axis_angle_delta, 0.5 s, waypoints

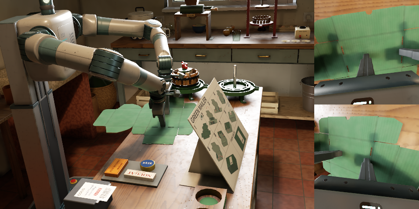R 569 -89 18, 1 41 -91, -3 -91 -41, 0. L 575 48 19, -1 -7 -100, -4 -100 7, 0. Base. Camera 784 -1560 747, -15 91 -39, 99 13 -7

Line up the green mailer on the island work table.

right position: -0.2 -2.0 -0.2
left position: -0.1 -2.1 -0.4; rotation: 0.25 -0.96 -0.15 0.1
base: 0.0 0.0 0.0
